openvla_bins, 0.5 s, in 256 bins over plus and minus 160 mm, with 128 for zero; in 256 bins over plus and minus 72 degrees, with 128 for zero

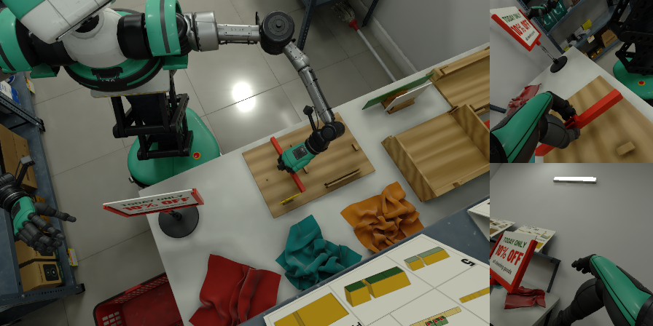R -468 170 732, 78 50 38, 31 22 -93, 96, tips 15 -12 123, 21 106 124, 4 106 125, -13 107 122, -28 104 102. L 149 2 983, -2 34 94, 91 -39 17, 10, tips 15 -33 125, 24 -58 125, 6 -57 126, -10 -40 59, -21 -40 54. Base. Camera 1791, 0 -33 -94

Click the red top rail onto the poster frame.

128 128 128 128 128 128 255 128 128 128 128 128 128 128 128 128 128 128 128 128 128 128 128 128 127 128 128 128 0 127 128 127 128 128 128 128 128 128 127 127 127 128 127 127 128 128 128
